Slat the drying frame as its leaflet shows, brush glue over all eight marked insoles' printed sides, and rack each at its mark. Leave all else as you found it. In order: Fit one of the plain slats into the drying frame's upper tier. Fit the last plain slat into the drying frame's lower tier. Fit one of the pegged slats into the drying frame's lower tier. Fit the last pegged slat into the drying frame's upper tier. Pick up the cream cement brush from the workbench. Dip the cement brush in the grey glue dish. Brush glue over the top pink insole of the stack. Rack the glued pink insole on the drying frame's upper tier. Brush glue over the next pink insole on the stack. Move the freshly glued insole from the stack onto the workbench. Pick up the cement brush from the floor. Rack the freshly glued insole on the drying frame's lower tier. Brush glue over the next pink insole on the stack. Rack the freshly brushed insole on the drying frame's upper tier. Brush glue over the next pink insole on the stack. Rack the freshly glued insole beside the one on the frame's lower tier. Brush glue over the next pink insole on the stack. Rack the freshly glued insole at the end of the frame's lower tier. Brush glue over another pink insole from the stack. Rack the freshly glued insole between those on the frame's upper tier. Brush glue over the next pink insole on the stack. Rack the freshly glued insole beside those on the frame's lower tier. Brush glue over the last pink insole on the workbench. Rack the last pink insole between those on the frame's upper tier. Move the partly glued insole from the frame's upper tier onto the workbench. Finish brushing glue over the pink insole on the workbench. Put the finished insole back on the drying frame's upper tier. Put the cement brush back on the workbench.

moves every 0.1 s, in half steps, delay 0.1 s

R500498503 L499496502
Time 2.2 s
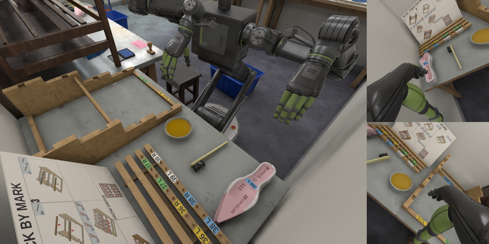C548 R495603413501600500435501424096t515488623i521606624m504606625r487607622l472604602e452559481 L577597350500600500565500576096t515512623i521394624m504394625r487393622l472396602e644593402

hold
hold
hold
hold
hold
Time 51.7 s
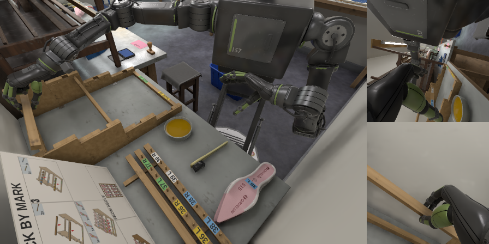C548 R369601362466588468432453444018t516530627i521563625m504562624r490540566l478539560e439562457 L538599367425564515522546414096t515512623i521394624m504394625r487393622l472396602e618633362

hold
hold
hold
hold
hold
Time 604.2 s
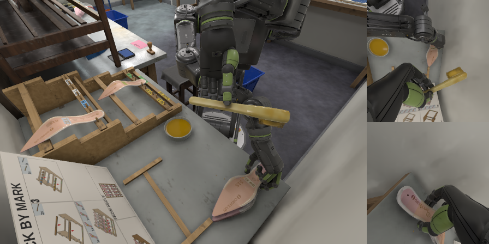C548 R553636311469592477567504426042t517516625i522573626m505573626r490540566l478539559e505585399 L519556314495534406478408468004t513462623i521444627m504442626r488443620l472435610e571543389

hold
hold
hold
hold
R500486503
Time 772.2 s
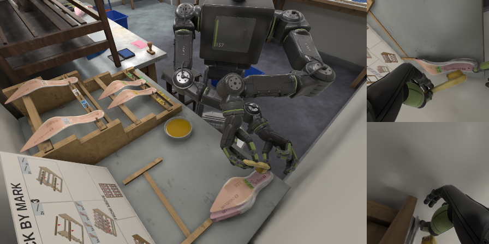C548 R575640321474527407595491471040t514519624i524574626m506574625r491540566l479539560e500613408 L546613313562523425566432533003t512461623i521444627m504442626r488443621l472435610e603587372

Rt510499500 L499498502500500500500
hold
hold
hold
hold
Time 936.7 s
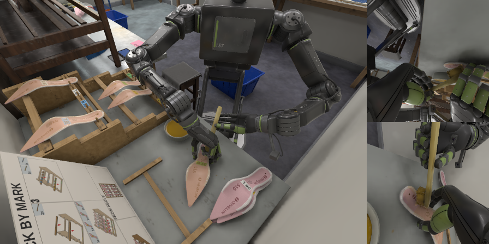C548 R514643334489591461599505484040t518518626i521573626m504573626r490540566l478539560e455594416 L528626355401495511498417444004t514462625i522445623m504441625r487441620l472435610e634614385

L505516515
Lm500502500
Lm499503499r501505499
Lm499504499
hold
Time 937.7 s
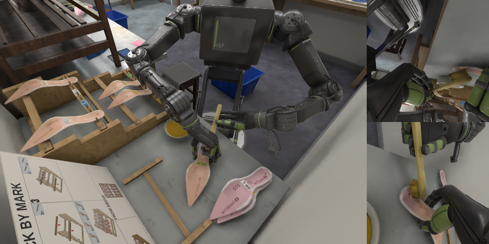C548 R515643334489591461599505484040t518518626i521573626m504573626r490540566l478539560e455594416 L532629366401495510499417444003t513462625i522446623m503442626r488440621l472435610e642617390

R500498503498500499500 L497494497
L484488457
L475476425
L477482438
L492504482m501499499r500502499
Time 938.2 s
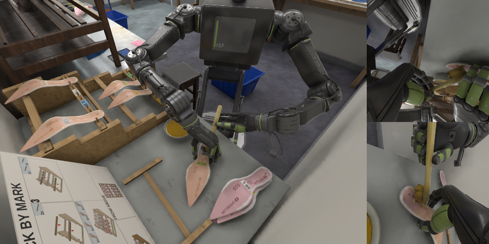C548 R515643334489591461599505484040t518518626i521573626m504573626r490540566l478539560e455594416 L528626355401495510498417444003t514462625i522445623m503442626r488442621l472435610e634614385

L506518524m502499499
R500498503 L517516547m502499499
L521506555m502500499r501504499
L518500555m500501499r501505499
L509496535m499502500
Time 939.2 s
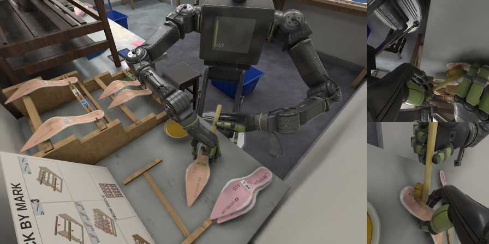C548 R514643334489591460599505484040t518518626i521573626m504573626r490540566l478539560e455594416 L528626355401495510498417444003t514462625i522445623m504442625r488443621l472435610e634614385

L507518522
L517516547m499500501r500503499
L519506557r500505498
L518500558t504486495i499506497m500502500
L513496543m501502499
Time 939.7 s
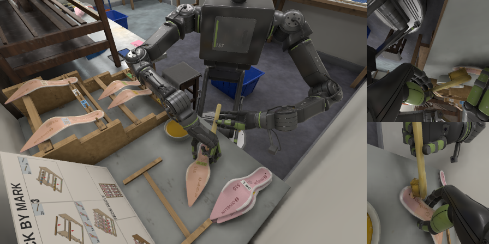C548 R515643334489591460599505484040t518518626i521573626m504573626r490540566l478539560e455594416 L532629366401495510499417444004t513462625i521446623m503441626r488440621l472435610e642617390

L506492521e513492501
L499480502
L497468492
L497470492m500500499
L497482495r500501500
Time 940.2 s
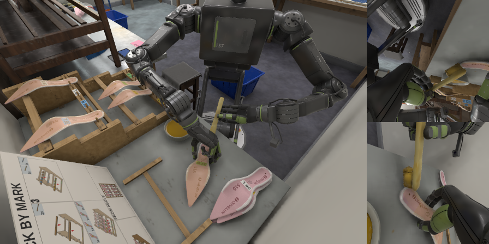C548 R515643334489591460599505484040t518518626i521573626m504573626r490540566l478539560e455594416 L532624367401495510498417444003t515461624i521444623m504442625r488444620l472435610e643614389

Li499508497m499499500
L500498503t501487495
hold
Li500509496m500501500
hold
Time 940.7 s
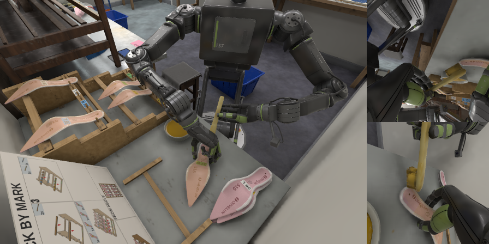C548 R515643334489591460599505484040t518518626i521573626m504573626r490540566l478539560e455594416 L532624367401495510498417444004t514461624i521444623m503441625r488443621l472435610e643614388

hold
hold
hold
L487500491494502500500
L473500479492504501500
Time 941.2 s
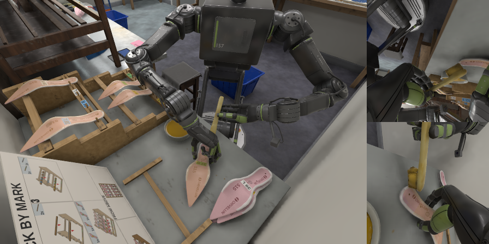C548 R515643334489591460599505484040t518518626i521573626m504573626r490540566l478539560e455594416 L531624366401495511498416445003t514461624i521444623m503442625r488443621l472435610e642614388

L464502466490504502500
L463504457490502502500
L473502461494502500500
L487504473
L498514493
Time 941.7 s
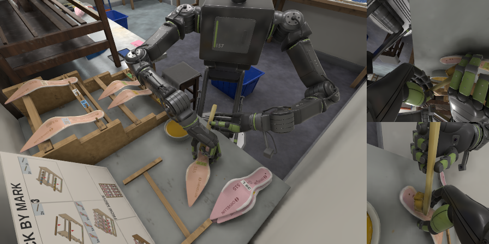C548 R514643334489591460599505484040t518518626i521573626m504573626r490540566l478539560e455594416 L523625356401495514497413450003t514461624i521444623m503442625r488443621l472435610e631613383

L507522517
L513518540498498499500
L516510554m501500500
L520504560
L518498550m501501500
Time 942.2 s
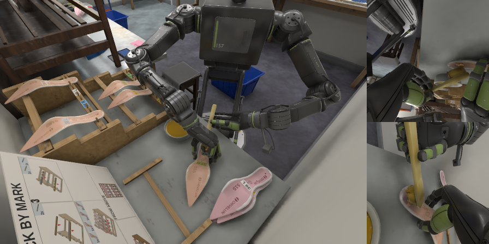C548 R514643334489591460599505484040t518518626i521573626m504573626r490540566l478539560e455594417 L527629366401495513498413451004t513462624i521445622m504441625r488441621l472435610e638616388

L505496515r500504499
L493494478m500502499
L479482439
L472474423
L483490456
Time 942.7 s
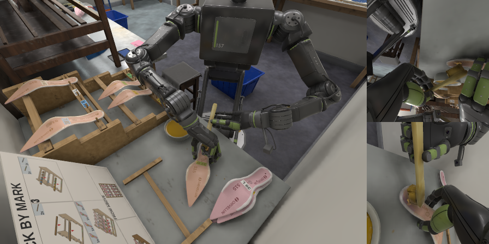C548 R514643334489591460599505484040t518518626i521573626m504573626r490540566l478539560e455594416 L524626358401496513497413450003t514462624i521445623m504442625r488443621l472435610e632614384

L500514506m499499500
L513520540m499499501
L521512555
L521504558
L516498551
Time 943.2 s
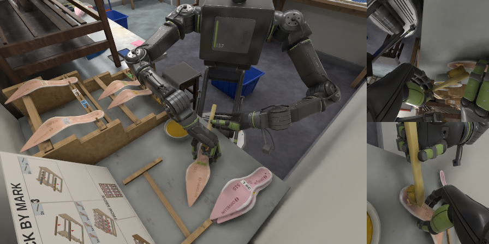C548 R514643334489591460599505484040t518518626i521573626m504573626r490540566l478539560e455594417 L527629366401496513498413451004t513462624i521445622m503441626r487441622l472435610e638616388

L504494517r500505498
L493492478
L479482439
L472476423
L483492456
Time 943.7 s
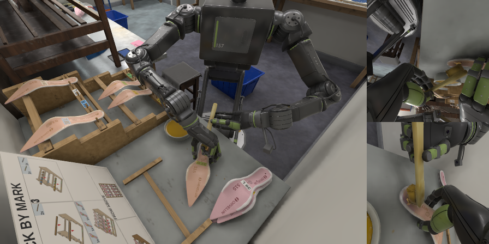C548 R515643334489591460599505484040t518518626i521573626m504573626r490540566l478539560e455594416 L524626358401496513497413451004t514462624i521445623m503441626r487444621l472435610e632614384

L498514499m501501499
L505514515500500500500
L505504507
hold
hold
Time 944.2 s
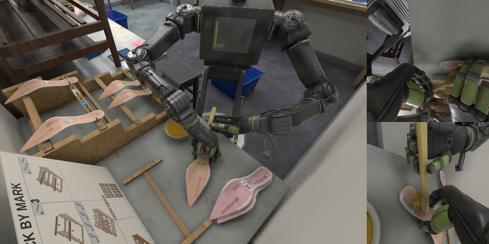C548 R515643334489591460599505484040t518518626i521573626m504573626r490540566l478539560e455594416 L524628358401495514497413451004t513462624i521446622m504442625r487442621l472435610e632615384

L499500502
L504502514
L511504539
L518504555
L520498560
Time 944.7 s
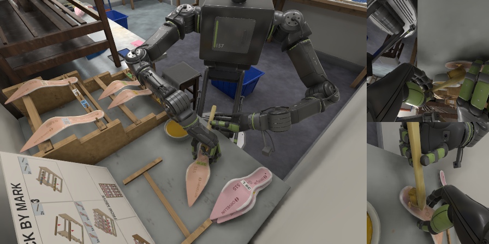C548 R514643334489591460599505484040t518518626i521573626m504573626r490540566l478539560e455594416 L526629365401496513497413451004t513462624i521446622m504442625r487442621l472435610e637616387

L512496537
L498496499
L484488457
L474474424
L477480435
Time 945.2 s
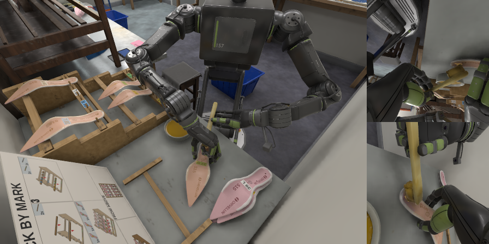C548 R515643334489591460599505484040t518518626i521573626m504573626r490540566l478539560e455594416 L525627360401496514497413450004t514462624i521445622m504442625r487444621l472435610e634615385

L492504479r500502499
L507518525
L518516550
L519508557r501504499
L519500557m499500500
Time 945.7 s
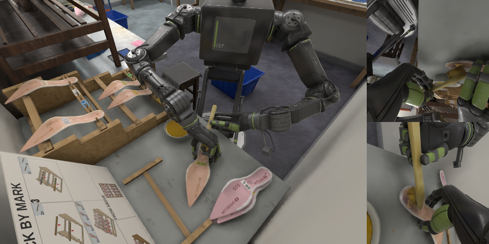C548 R515643334489591460599505484040t518518626i521573626m504573626r490540566l478539560e455594416 L526629365401495513497413451004t513462624i521446622m504442625r487442621l472435610e637616387

L511496536m499500501
L498494499
L484488457
L474476424
L477482435
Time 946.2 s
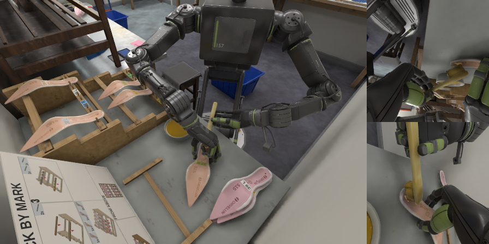C548 R515643334489591460599505484040t518518626i521573626m504573626r490540566l478539560e455594416 L525627360401496514497413450004t514462624i521445622m503441626r487444621l472435610e634615385

L492504479m501500499
L509518524r500502499
L518516550
L519506557
L518500558r501505498
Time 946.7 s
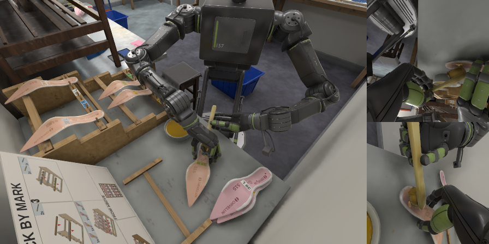C548 R515643334489591460599505484040t518518626i521573626m504573626r490540566l478539560e455594416 L526629365401495513497413451004t513462624i521446622m504441625r487442621l472435610e637616387

L514496544
L507492522
L506480500
L512468486
L514470483
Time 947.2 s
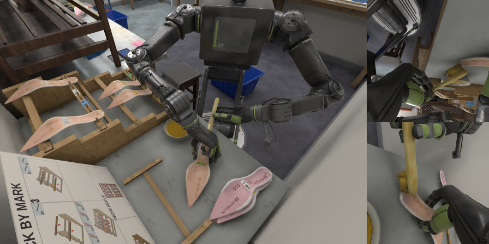C548 R514643334489591460599505484040t518518626i521573626m504573626r490540566l478539560e455594416 L529626369401496513497413450004t514462624i521445622m504441625r488444620l472435610e641615388

L508484491
hold
hold
hold
L500498503
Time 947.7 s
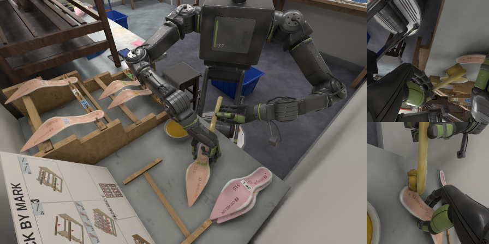C548 R514643334489591460599505484040t518518626i521573626m504573626r490540566l478539560e455594416 L530624367401495513497413450004t514462624i521445622m504441625r488444620l472435610e642614388

hold
hold
hold
hold
L488500492
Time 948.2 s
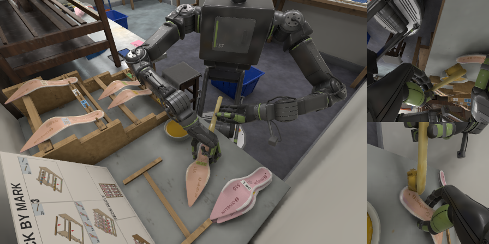C548 R514643334489591460599505484040t518518626i521573626m504573626r490540566l478539560e455594416 L530624367401495513497413450004t514462624i521445622m504441625r488444620l472435610e642614388

L475502480500498503500
L465502467
L465504458500498503500
L475504462
L487504473499498502500
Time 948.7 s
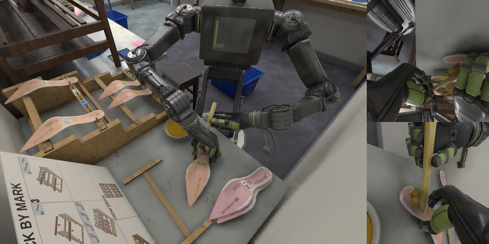C548 R514643334489591460599505484040t518518626i521573626m504573626r490540566l478539560e455594416 L523625358401493513499413450004t514462624i521445622m504441625r488444620l472435610e632615384

L498514496
L505522518
L513518540
L518510553
L519504557
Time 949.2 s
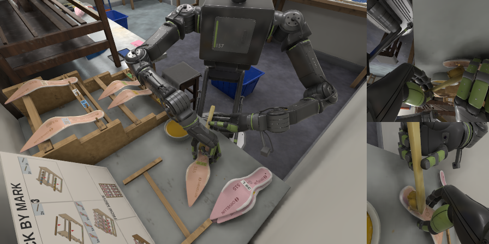C548 R514643334489591460599505484040t518518626i521573626m504573626r490540566l478539560e455594416 L524629364401493512500413451004t513462624i521446622m504441625r488442621l472435610e636617387

L518500550501500498500r501505498
L505496518
L492492479
L479482439
L472476423
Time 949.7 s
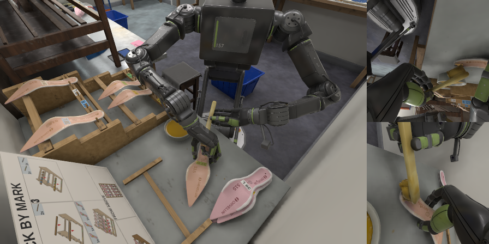C548 R515643334489591460599505484040t518518626i521573626m504573626r490540566l478539560e455594416 L524628363401493512500413450004t514462624i521445622m504441625r488443621l472435610e636617387

L483492456
L500512503
L514518539
L519512557
L520504560
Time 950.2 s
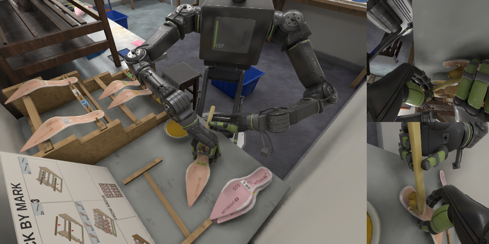C548 R514643334489591460599505484040t518518626i521573626m504573626r490540566l478539560e455594416 L524629364401493512500413450004t513462624i521446622m504441625r488443621l472435610e636617387

L516498549
L504496517
L493494481
L479482439
L473474421
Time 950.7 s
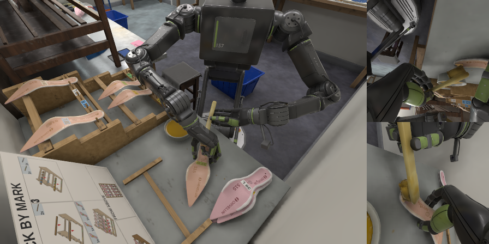C548 R515643334489591460599505484040t518518626i521573626m504573626r490540566l478539560e455594416 L524628363401493512500413450004t514462624i521445622m504441625r488443621l472435610e635617387

L484492457
L499512502
L505514515r500502499
L503506505r500504499
hold
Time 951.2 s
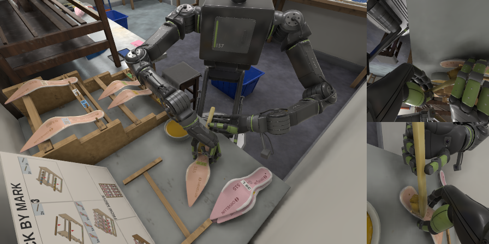C548 R515643334489591460599505484040t518518626i521573626m504573626r490540566l478539560e455594416 L523629359401493512500413450004t513462624i521446622m504441625r488443621l472435610e632616385

Lr501505498
hold
L504500511
L512504535
L518504553
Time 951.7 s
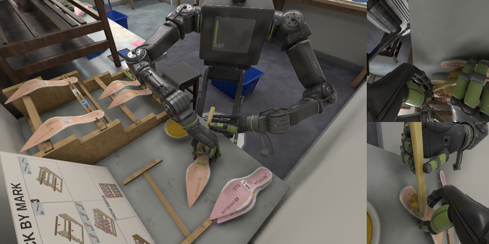C548 R514643334489591461599505484040t518518626i521573626m504573626r490540566l478539560e455594416 L524629362401493512500413450004t513463624i521446622m504441625r489442621l472435610e634617387

L518500558
L513496543
L502494507
L488490465
L477478429
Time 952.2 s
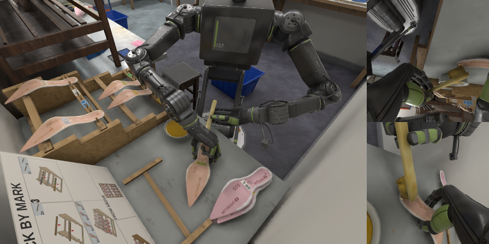C548 R515643334489591460599505484040t518518626i521573626m504573626r490540566l478539560e455594416 L525629366401493512500413450004t514462624i521446622m504441625r489443621l472435610e638617388

L475478428
L488500468
L504516517r500502499
L516518549
L519508557r500505498
